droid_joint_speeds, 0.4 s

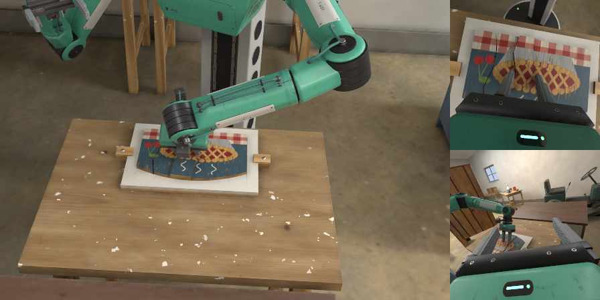R joints 16 28 7 137 -102 65 -11, 496 -180 304, 58 81 -7, 81 -58 -5, 110. L joints 89 39 -108 94 120 -81 70, 505 159 42, -50 -21 -84, -37 93 -1, 44. Torso joints 587. Camera 1503 689 1016, -70 -30 -65, -42 90 4

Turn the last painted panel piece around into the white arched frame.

[0.00, 0.00, 0.00, 0.00, 0.00, 0.00, 0.00, 0.00, -0.01, 0.00, 0.00, -0.01, 0.00, 0.00, 0.00, 0.47, 0.000]
